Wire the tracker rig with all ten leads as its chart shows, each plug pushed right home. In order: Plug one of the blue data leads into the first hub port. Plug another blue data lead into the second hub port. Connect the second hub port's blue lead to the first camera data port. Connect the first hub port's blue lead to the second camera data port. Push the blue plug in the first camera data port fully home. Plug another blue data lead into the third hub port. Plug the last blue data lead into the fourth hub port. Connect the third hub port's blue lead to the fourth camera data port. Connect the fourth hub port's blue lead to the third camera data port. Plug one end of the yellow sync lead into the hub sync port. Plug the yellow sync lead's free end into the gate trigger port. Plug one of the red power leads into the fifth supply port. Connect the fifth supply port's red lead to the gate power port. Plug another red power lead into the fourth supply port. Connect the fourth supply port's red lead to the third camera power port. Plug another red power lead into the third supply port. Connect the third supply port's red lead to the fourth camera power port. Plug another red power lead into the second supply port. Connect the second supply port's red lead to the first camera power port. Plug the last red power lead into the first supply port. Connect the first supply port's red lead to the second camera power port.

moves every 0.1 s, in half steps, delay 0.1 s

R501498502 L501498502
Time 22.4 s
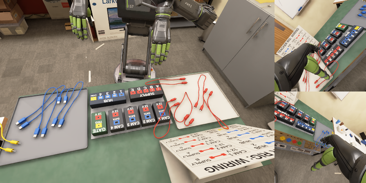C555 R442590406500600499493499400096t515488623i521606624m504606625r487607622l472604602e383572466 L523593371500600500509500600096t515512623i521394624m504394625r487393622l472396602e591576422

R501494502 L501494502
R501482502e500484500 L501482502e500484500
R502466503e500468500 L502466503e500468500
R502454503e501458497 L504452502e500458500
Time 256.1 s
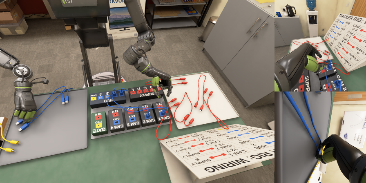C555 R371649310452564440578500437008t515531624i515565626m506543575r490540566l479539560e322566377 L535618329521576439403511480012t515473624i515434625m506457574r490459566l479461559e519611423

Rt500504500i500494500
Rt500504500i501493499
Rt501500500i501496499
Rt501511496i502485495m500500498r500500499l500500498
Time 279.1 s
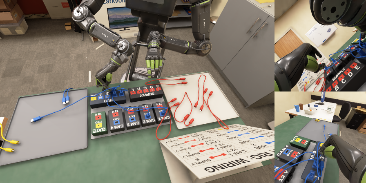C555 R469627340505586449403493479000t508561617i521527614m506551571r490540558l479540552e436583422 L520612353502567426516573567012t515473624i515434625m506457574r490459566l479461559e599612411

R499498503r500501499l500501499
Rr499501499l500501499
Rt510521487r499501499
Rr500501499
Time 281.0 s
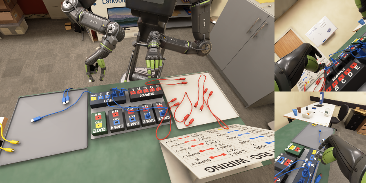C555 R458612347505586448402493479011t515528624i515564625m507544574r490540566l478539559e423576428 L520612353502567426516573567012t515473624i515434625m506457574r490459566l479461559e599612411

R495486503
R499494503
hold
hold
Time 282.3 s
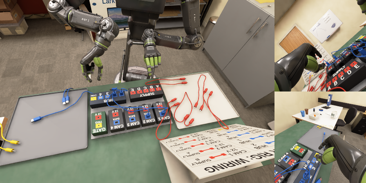C555 R458609342515586450408494461011t515528624i515565625m507544574r490540566l478539559e409574414 L519612359515567428503573568012t515473624i515434625m506457574r490459566l479461559e587612429

B506439569
B506440569
B506443566
B505448560
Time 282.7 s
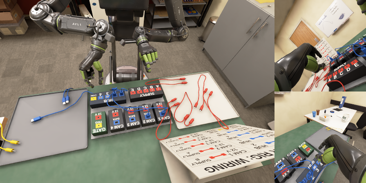C555 R461609336524586454417494445011t515528624i515565625m507544574r490540566l478539559e401574400 L518612364528567432490573568012t515473624i515434625m506457574r490459566l479461559e574612444

B504455552
L504498502 B502464542
B501474529
B501485516
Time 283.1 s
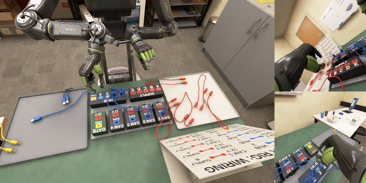C555 R464609331530586458426494433011t515528624i515565625m507544574r490540566l478539559e395574385 L516613367538567437481573566012t515473624i515434625m506457574r490459566l479461559e559612456

hold
hold
hold
hold
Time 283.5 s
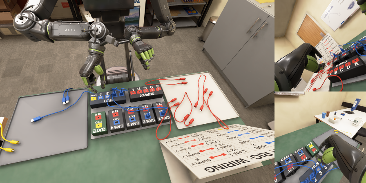C555 R465609331531586458427493432011t515528624i515565625m507544574r490540566l478539559e394574382 L517613368539568437479573565012t515473624i515434625m506457574r490459566l479461559e556612458

hold
hold
R498498501
hold
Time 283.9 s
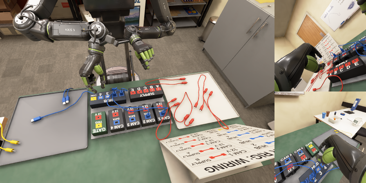C555 R465609331531586458427493432011t515528624i515565625m507544574r490540566l478539559e394574382 L516612368539567437479573565012t515473624i515434625m506457574r490459566l479461559e555612458

hold
R501506513501496502500t500499500i500501500 L514496492503502501500
R502518529502490503500 L530494479507502503500
R505532546504480507500 L552488466513504506500
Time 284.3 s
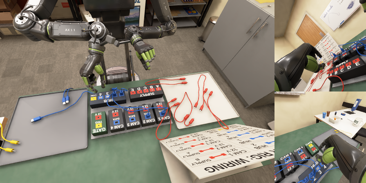C555 R465610332531586460428493431012t515528624i515565625m507544574r490540566l478539559e393575382 L519612366538569438479572567012t515473624i515434625m506457574r490459566l479461559e556611457

R507544561506474510500 L572486460521506508500
R509550572507472512500e484516512 L587484474526508508500e572442498
R510552576507470512500e486514511 L593482494529510508500e581430513
R509550575506470513500e488516512 L596480514531510509500e583422528
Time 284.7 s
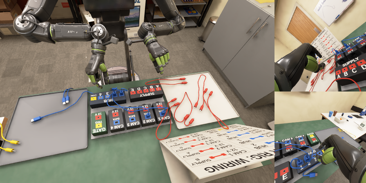C555 R466620346531590470444492418013t515527624i515566625m507544574r490540566l478539559e390578385 L535611360532580449480558579012t515473624i515434625m506457574r490459566l479461559e567603456

R507548569505472511500e493518511 L594480526532510511500
R505538553503478508500e495512508 L590480539531510509500
R502522534501486506500 L584480549532512506500
R501510516 L578482558532512506500
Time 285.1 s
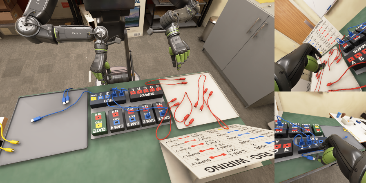C555 R468630360529593477461490409013t515527624i515566625m507544574r490540566l478539559e388582387 L555607367523592467483537591012t515473624i515434625m506457574r490459566l479461559e585584465

R500502507 L575484564531510504500
L569484570528510504500
L561484575527510502500
L549486580524508501500
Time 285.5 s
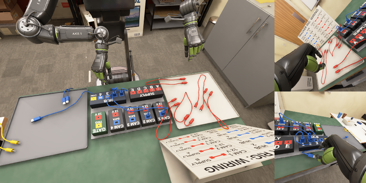C555 R468631361528594478462490408013t515527624i515566625m507544574r490540566l478539559e388582387 L571604382518597487491515598012t515473624i515434625m506457574r490459566l479461559e594563480

L540488579520508502500
L527492563514506500500
L517494543510504501500
L508496521507502500500
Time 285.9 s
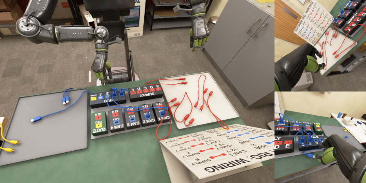C555 R468631361528594478462490408013t515527624i515566625m507544574r490540566l478539559e388582387 L580602398517599499496501600012t515473624i515434625m506457574r490459566l479461559e594539494

L501498506
hold
hold
R502512499
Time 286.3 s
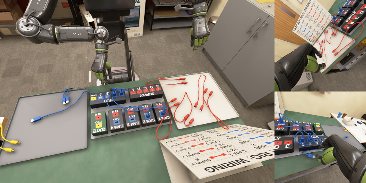C555 R468631361528594478462490408013t515527624i515566625m507544574r490540566l478539559e388582387 L580603399517599501496500600012t515473624i515434625m506457574r490459566l479461559e594539494

R505528497500498500500
R510548494
R515558491
R515556493499498498500e520520506
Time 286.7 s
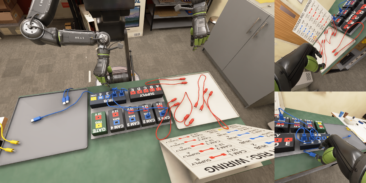C555 R470639359528594479463490408013t515527624i515566625m507544574r490540566l478539559e390585388 L580603399517598501496500600012t515473624i515434625m506457574r490459566l479461559e594539494

R507542496
R502528499
R498518501500500500500
R498510501
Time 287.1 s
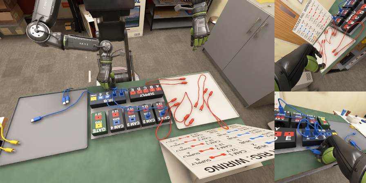C555 R472648358529593478464490407012t515527624i515565625m507544574r490540566l478539559e393589390 L580603399517599501496500600012t515473624i515434625m506457574r490459566l479461559e594539494

R499510503
hold
Ri499502501
hold
